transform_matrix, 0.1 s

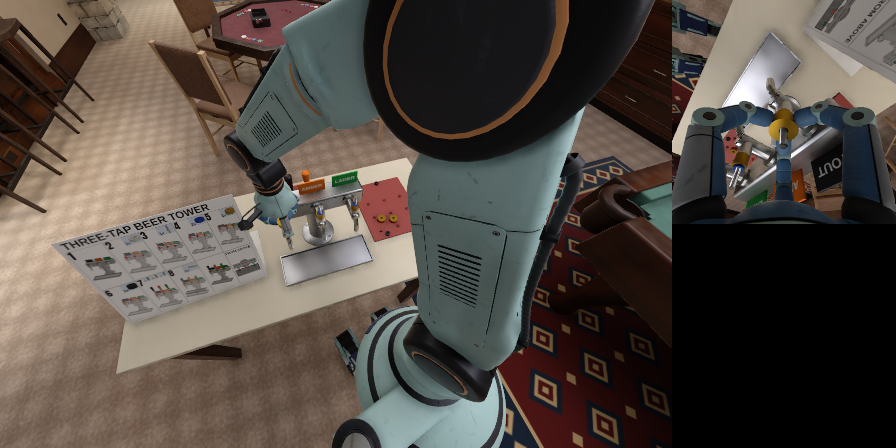R 375 143 235, 0 0 -100, 100 -3 0, 24, tips 0 -21 131, 17 9 131, -17 9 131. Base. Camera 33 176 741, 46 -26 -85, -49 -87 0
matrix: 0.030 1.000 -0.004 0.375 1.000 -0.030 0.002 0.143 0.002 -0.004 -1.000 0.235; gripper: 0.024; thumb: 0.000 -0.021 0.131; index: 0.017 0.009 0.131; middle: -0.017 0.009 0.131
base: 0.000 0.000 0.000

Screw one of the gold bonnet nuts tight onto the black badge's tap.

matrix: 0.495 0.869 -0.003 0.375 0.869 -0.495 0.004 0.144 0.002 -0.004 -1.000 0.236; gripper: 0.009; thumb: 0.000 -0.009 0.125; index: 0.000 0.000 0.119; middle: 0.000 0.000 0.119
